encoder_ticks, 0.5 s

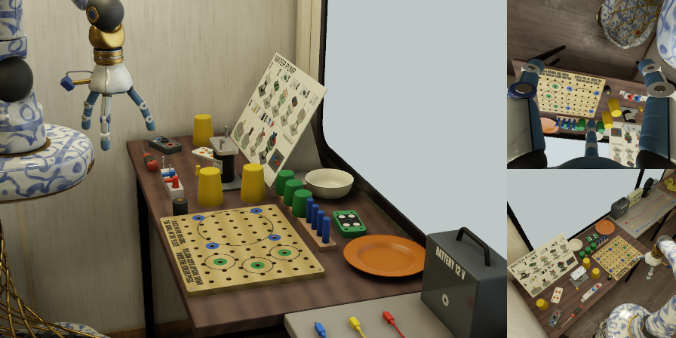R joints 36 2 3 120 0 58 -123, 348 -188 281, 0 0 -100, 0 100 0, 142, tips 0 -82 147, 71 41 147, -71 41 147. Torso joints 539. Base. Camera 701 -1630 799, -3 92 -38, 100 4 0
2453,2076,2077,3410,2046,2705,649,142,0,-82,147,71,41,147,-71,41,147,539,0,0,2048

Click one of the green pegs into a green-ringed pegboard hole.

2453,2077,2077,3410,2046,2705,648,142,0,-82,147,71,41,147,-71,41,147,539,95,-86,2049
